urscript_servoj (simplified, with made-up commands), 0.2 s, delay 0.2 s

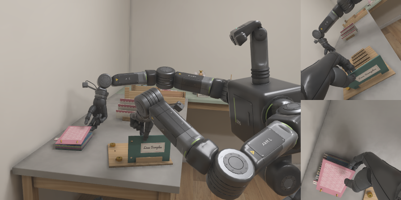R joints 110 32 -109 42 -58 71 -56, 729 -272 62, 44 73 -52, -23 -47 -85, 25, tips 15 27 124, 24 67 125, 6 66 126, -10 41 60, -21 39 54. L joints 83 32 -55 96 101 -72 -30, 503 19 114, 1 -22 -98, -3 98 -22, 0, tips 15 -40 124, 24 -54 126, 6 -54 125, -10 -41 66, -21 -39 59. Torso joints 165. Base. Camera 633 942 477, -15 -96 -23, -99 15 4
right: servoj([1.9124, 0.5615, -1.9000, 0.7360, -1.0175, 1.2424, -0.9772])
right: rq_move(189)
right: set_thumb([0.015, 0.027, 0.124])
right: set_index([0.024, 0.067, 0.125])
right: set_middle([0.006, 0.066, 0.126])
right: set_ring([-0.010, 0.041, 0.060])
right: set_little([-0.021, 0.039, 0.054])
left: servoj([1.4504, 0.5542, -0.9660, 1.6721, 1.7606, -1.2638, -0.5308])
left: rq_move(255)
left: set_thumb([0.015, -0.040, 0.124])
left: set_index([0.024, -0.054, 0.126])
left: set_middle([0.006, -0.054, 0.125])
left: set_ring([-0.010, -0.041, 0.066])
left: set_little([-0.021, -0.039, 0.059])
set_torso([0.165])
set_base([0.000, 0.000, 0.0000])

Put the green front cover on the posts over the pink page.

right: servoj([1.9832, 0.6234, -1.9137, 0.8056, -1.0472, 1.2958, -0.9556])
right: rq_move(183)
right: set_thumb([0.015, 0.026, 0.124])
right: set_index([0.023, 0.068, 0.125])
right: set_middle([0.006, 0.068, 0.126])
right: set_ring([-0.010, 0.041, 0.065])
right: set_little([-0.021, 0.038, 0.058])
left: servoj([1.4811, 0.5475, -0.9536, 1.6664, 1.7743, -1.2867, -0.5106])
left: set_thumb([0.022, -0.081, 0.098])
left: set_index([0.018, -0.030, 0.113])
left: set_middle([0.004, -0.032, 0.111])
left: set_ring([-0.010, -0.041, 0.061])
left: set_little([-0.021, -0.040, 0.055])
